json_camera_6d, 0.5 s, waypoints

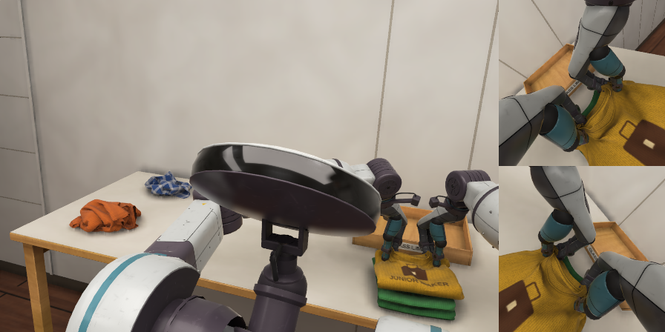R 523 265 1283, 3 100 7, -22 -6 97, 3, tips 22 42 154, 29 66 155, 6 64 155. L 401 253 1306, -16 98 11, -59 0 -81, 0, tips 21 -45 154, 32 -64 155, 6 -61 154. Base. Camera 1487, 3 -95 -30
{"right": {"position": [0.523, 0.265, 1.283], "rotation": [-0.975, 0.045, -0.217, -0.219, -0.059, 0.974], "gripper": 0.003, "thumb": [0.022, 0.042, 0.154], "index": [0.029, 0.066, 0.155], "middle": [0.006, 0.064, 0.155]}, "left": {"position": [0.401, 0.253, 1.306], "rotation": [0.791, 0.197, -0.579, -0.589, -0.005, -0.808], "gripper": 0.000, "thumb": [0.021, -0.045, 0.154], "index": [0.032, -0.064, 0.155], "middle": [0.006, -0.061, 0.154]}, "base": [0.000, 0.000, 0.000]}

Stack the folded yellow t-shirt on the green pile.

{"right": {"position": [0.525, 0.262, 1.285], "rotation": [-0.975, 0.046, -0.216, -0.218, -0.048, 0.975], "gripper": 0.000, "thumb": [0.023, 0.066, 0.145], "index": [0.029, 0.051, 0.148], "middle": [0.007, 0.056, 0.150]}, "left": {"position": [0.402, 0.253, 1.311], "rotation": [0.796, 0.202, -0.570, -0.579, -0.020, -0.815], "gripper": 0.000, "thumb": [0.024, -0.070, 0.145], "index": [0.029, -0.048, 0.149], "middle": [0.007, -0.055, 0.150]}, "base": [0.000, 0.000, 0.000]}
